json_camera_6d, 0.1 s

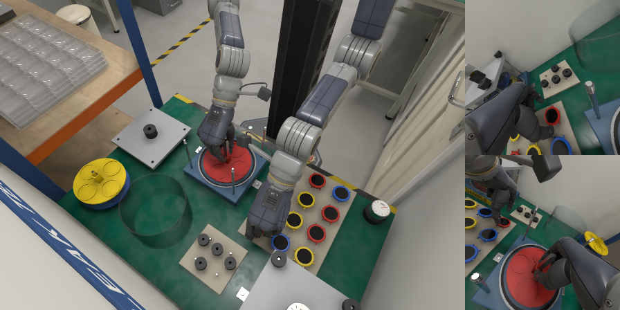R -19 -1 746, 17 62 76, -58 69 -44, 5, tips 16 32 124, 17 59 126, 7 45 63, -10 43 56, -22 42 51. L 59 158 657, -2 53 85, 44 -75 48, 35, tips 15 -12 124, 15 -81 125, 6 -44 74, -10 -40 66, -22 -39 60. Base. Camera 691, -2 -54 -84
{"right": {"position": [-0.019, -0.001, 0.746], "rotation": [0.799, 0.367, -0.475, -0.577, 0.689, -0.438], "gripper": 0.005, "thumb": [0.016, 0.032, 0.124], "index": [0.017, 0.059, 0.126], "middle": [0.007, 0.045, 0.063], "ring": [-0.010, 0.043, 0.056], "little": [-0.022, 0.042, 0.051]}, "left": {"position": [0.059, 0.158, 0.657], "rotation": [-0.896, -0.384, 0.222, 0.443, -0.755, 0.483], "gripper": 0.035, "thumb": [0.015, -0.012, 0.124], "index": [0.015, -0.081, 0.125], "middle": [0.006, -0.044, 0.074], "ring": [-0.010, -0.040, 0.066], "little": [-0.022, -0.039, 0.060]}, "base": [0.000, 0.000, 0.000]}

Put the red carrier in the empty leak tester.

{"right": {"position": [-0.019, 0.002, 0.750], "rotation": [0.799, 0.367, -0.476, -0.578, 0.689, -0.438], "gripper": 0.000, "thumb": [0.019, 0.050, 0.118], "index": [0.019, 0.042, 0.119], "middle": [0.007, 0.045, 0.063], "ring": [-0.010, 0.044, 0.055], "little": [-0.021, 0.041, 0.052]}, "left": {"position": [0.059, 0.158, 0.657], "rotation": [-0.896, -0.384, 0.223, 0.443, -0.755, 0.483], "gripper": 0.035, "thumb": [0.015, -0.012, 0.124], "index": [0.015, -0.081, 0.125], "middle": [0.006, -0.044, 0.073], "ring": [-0.010, -0.040, 0.066], "little": [-0.021, -0.039, 0.060]}, "base": [0.000, 0.000, 0.000]}
